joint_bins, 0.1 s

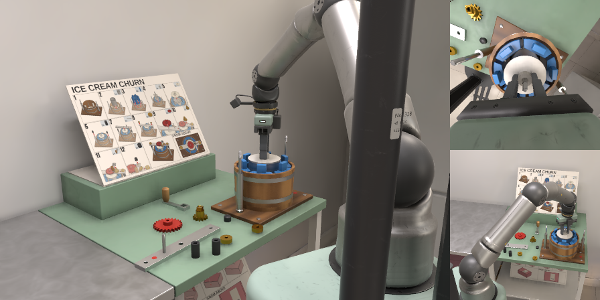R joints 25 45 18 80 -15 57 -55, 632 -146 156, 0 0 -100, 78 -62 0, 28. Torso joints 574. Base. Camera -409 505 512, 86 -43 -27, -45 -89 -1

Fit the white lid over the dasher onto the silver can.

128 128 128 128 128 128 128 99 128 128 128 128
